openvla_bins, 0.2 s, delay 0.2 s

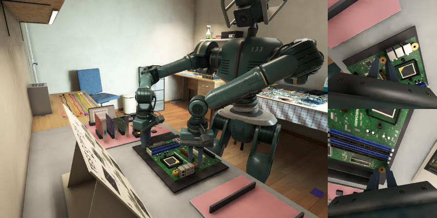R -77 147 801, 0 95 31, -47 27 -84, 19. L 111 188 675, -1 95 31, -99 -4 12, 19. Base. Camera 443, 1 -95 -31

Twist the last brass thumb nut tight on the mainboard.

130 128 129 128 215 156 29 129 128 127 127 214 156 30 128 128 128
